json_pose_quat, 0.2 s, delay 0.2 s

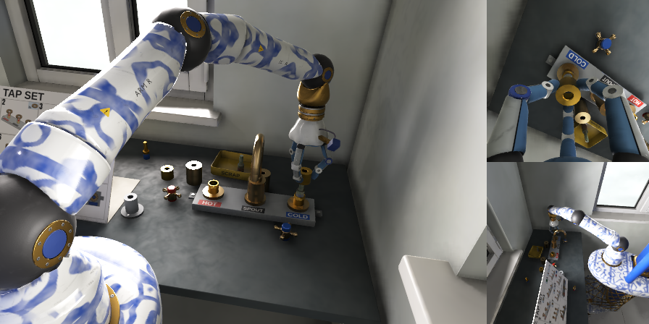R 621 -187 122, -6 -7 -100, -33 94 -4, 30, tips 0 -23 146, 21 11 146, -18 11 146. Base. Camera -78 -299 564, 79 32 -52, 40 -91 6
{"arm": {"position": [0.621, -0.187, 0.122], "rotation": [0.035, 0.168, -0.985, 0.028], "gripper": 0.030, "thumb": [0.000, -0.023, 0.146], "index": [0.021, 0.011, 0.146], "middle": [-0.018, 0.011, 0.146]}, "base": [0.000, 0.000, 0.000]}

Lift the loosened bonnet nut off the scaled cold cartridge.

{"arm": {"position": [0.610, -0.233, 0.128], "rotation": [0.038, 0.048, -0.998, 0.025], "gripper": 0.015, "thumb": [0.000, -0.004, 0.136], "index": [-0.005, -0.004, 0.131], "middle": [0.005, -0.002, 0.132]}}
